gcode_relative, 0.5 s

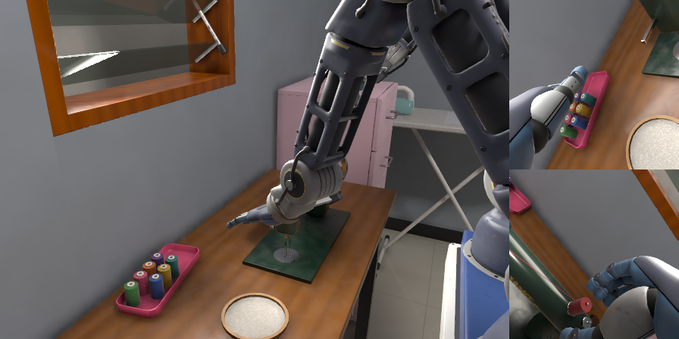R 593 -452 358, 0 0 -100, 100 3 0, 46, tips 13 10 104, 18 69 105, 3 69 105, -10 70 102. L 618 -35 193, 3 -3 -100, -92 38 -4, 23, tips 47 -87 62, 22 -118 85, 3 -129 86, -15 -122 82. Camera 349 555 608, 42 -83 -36, -89 -45 0

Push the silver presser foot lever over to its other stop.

T1 G91 G1 X62.0 Y-32.8 Z-37.6 A0.2 B-0.2 C0.4 S46.5
T2 G91 G1 X-8.5 Y-73.5 Z-83.4 A-1.8 B-6.0 C-6.7 S23.3
